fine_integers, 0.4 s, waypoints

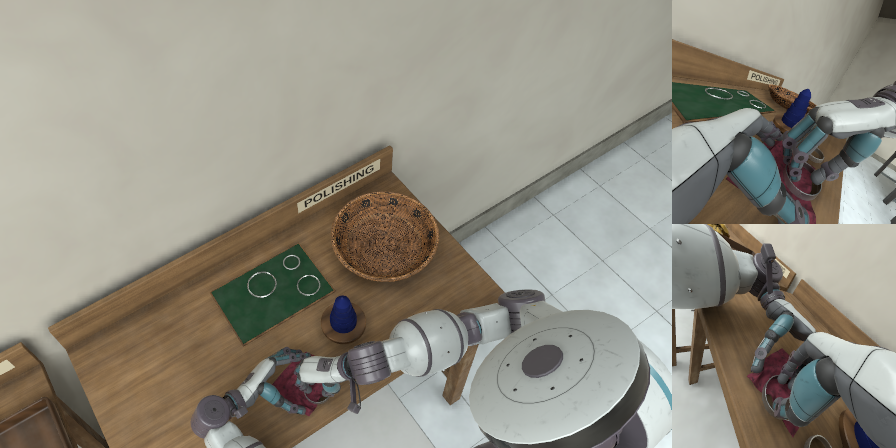R 528 123 28, 5 4 -100, 85 52 6, 24, tips 22 37 152, 30 81 155, 6 81 154. L 569 147 20, -52 -66 -53, -74 67 -11, 118, tips 24 9 152, 30 -130 154, 6 -130 155. Base. Camera -5 421 1619, 46 -34 -82, -63 -78 -4
52799,12324,2770,15188,27200,874,2420,2175,3670,15245,2981,8141,15471,588,8118,15430,56851,14698,2043,8301,-20315,5951,11840,2423,879,15181,2959,-12958,15351,580,-13045,15457,0,0,0

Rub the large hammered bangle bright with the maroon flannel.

52466,12258,2677,15172,27211,737,2214,2163,3624,15362,2978,7686,15460,587,7662,15438,56885,14792,2033,8321,-20292,5963,10892,2031,315,15430,2959,-12258,15451,481,-12541,15467,13,-16,1
